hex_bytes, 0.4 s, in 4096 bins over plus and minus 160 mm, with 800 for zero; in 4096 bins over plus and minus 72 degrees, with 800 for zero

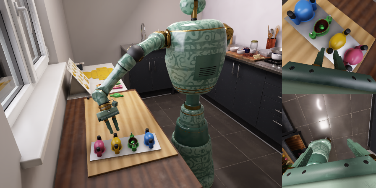R 503 591 1859, 0 100 0, 96 0 27, 110. L -183 608 910, 32 87 -38, -76 -1 -65, 28. Base. Camera 695, -3 40 91, 100 6 0

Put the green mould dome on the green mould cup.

8008008008008008000004CC53959184D7777669BB800800800
